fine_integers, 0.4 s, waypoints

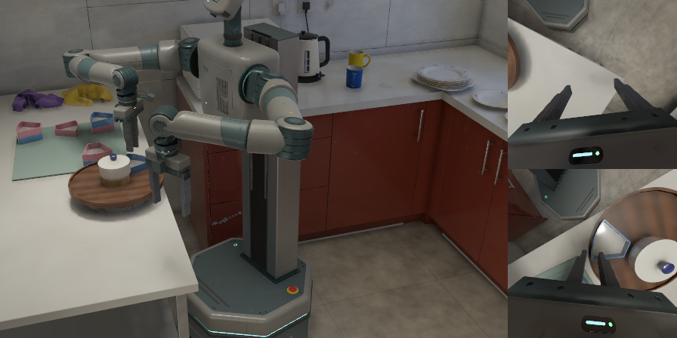R 401 -143 118, 0 0 -100, 84 55 0, 28. L 544 374 179, 0 0 -100, -26 97 0, 104. Base. Camera 1264 1702 1104, -53 -70 -48, -79 61 0
40102,-14312,11823,14908,27614,2,2802,54407,37387,17920,4078,-31137,23,10441,0,0,0

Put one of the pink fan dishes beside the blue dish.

46168,-23879,11326,7009,30653,35,2800,54403,37251,17985,4077,-31138,8,10441,3,-3,-1
